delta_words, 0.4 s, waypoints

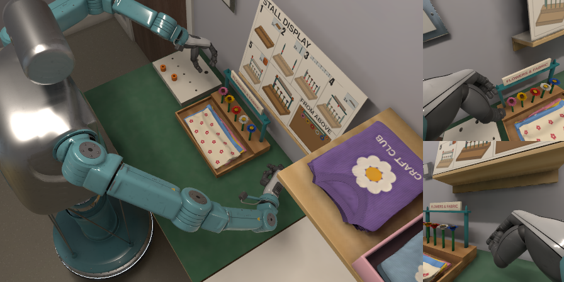R 221 1289 657, -14 55 82, 76 -48 45, 0, tips 21 44 80, 18 47 124, 6 44 75. L -1 1157 995, 23 91 -34, -83 0 -55, 37, tips 15 -21 124, 21 -73 125, 4 -73 125. Base. Camera 1399, 1 86 51, 100 -2 0

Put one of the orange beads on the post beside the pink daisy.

R right 0t500500500i500500500m500500500 L left 113 down 68 away 93 tipaway 12 cw 1 tipleft 8 open 1t500500500i500500500m500500500 B500500500
